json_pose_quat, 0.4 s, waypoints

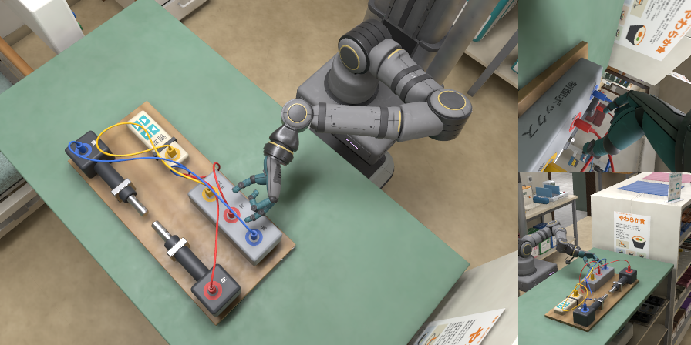R 539 67 117, 83 -34 -43, 40 92 4, 40, tips 13 4 105, 13 76 106, 5 36 62. Base. Camera 739 295 996, -29 -27 -92, -70 71 1
{"arm": {"position": [0.539, 0.067, 0.117], "rotation": [0.525, 0.181, 0.826, -0.093], "gripper": 0.040, "thumb": [0.013, 0.004, 0.105], "index": [0.013, 0.076, 0.106], "middle": [0.005, 0.036, 0.062]}, "base": [0.000, 0.000, 0.000]}

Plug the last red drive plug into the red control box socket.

{"arm": {"position": [0.504, 0.081, 0.193], "gripper": 0.048, "thumb": [0.013, -0.002, 0.105], "index": [0.013, 0.080, 0.106]}}
